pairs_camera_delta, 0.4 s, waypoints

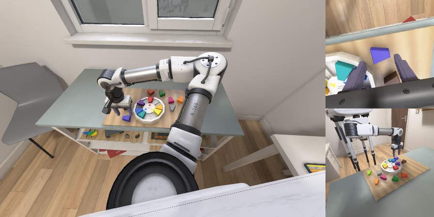R -210 27 597, 0 62 78, -100 -1 1, 58. Camera 555, 0 -62 -78

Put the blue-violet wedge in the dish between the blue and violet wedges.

position x=-2 y=+21 z=+26 rotation rx=+0.1 ry=+0.8 rz=+1.5
